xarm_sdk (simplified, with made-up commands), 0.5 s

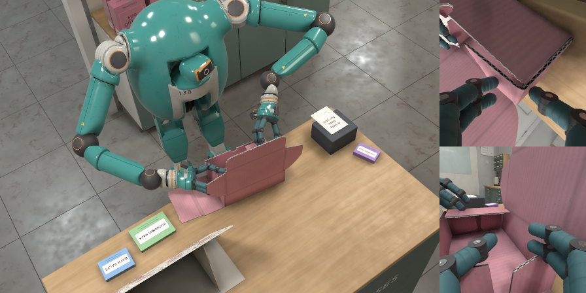R 522 -88 86, 45 89 -3, 89 -44 10, 37, tips 0 -28 145, 12 27 146, -12 25 146. L 475 113 80, 75 -48 -46, 6 74 -67, 38, tips 0 29 145, 12 -25 146, -12 -28 147. Base. Camera 1451 -442 1459, -59 23 -77, 45 89 -8
right.set_servo_cartesian([521.9, -88.0, 85.5, 107.4, -83.9, 136.2])
right.set_gripper_position(246)
right.move_thumb(0.0, -27.6, 145.2)
right.move_index(11.5, 26.8, 146.4)
right.move_middle(-11.5, 25.2, 145.8)
left.set_servo_cartesian([475.5, 113.3, 80.4, -124.5, 35.5, -144.3])
left.set_gripper_position(255)
left.move_thumb(0.0, 28.6, 145.4)
left.move_index(11.5, -25.1, 146.3)
left.move_middle(-11.5, -27.7, 146.7)
base.move(0.0, 0.0, 0.0)

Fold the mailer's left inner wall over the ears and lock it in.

right.set_servo_cartesian([522.8, -89.6, 71.6, 114.3, -84.8, 129.3])
right.set_gripper_position(261)
right.move_thumb(0.0, -28.7, 145.2)
right.move_index(11.5, 26.9, 146.3)
right.move_middle(-11.5, 26.9, 146.3)
left.set_servo_cartesian([475.6, 107.4, 70.8, -148.8, 43.9, -163.9])
left.set_gripper_position(254)
left.move_thumb(0.0, 28.8, 145.5)
left.move_index(11.5, -24.4, 145.9)
left.move_middle(-11.5, -27.7, 146.9)
base.move(0.2, -0.1, 0.0)
